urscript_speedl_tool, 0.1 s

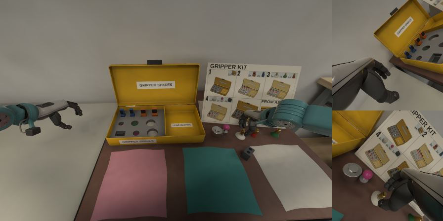R 354 445 377, 0 100 0, 10 0 99, 36, tips 14 21 125, 21 72 126, 4 72 125. L -387 379 374, 7 96 26, -26 27 -93, 50, tips 15 -14 125, 21 -79 126, 4 -80 126. Base. Head -14 41. Camera 497, 0 66 75, 100 0 0

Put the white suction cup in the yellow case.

speedl(in_tool([-0.001, 0.002, 0.047, 0.00, 0.00, 0.00]), a=5) # right
rq_move(161) # right
set_thumb([0.000, 0.000, 0.000]) # right
set_index([0.000, 0.000, 0.000]) # right
set_middle([0.000, 0.000, 0.000]) # right
speedl(in_tool([0.000, 0.000, 0.000, 0.00, 0.00, 0.00]), a=5) # left
rq_move(122) # left
set_thumb([0.000, 0.000, 0.000]) # left
set_index([0.000, 0.000, 0.000]) # left
set_middle([0.000, 0.000, 0.000]) # left
set_base([0.000, 0.000, 0.00])
set_head([0.00, 0.00])
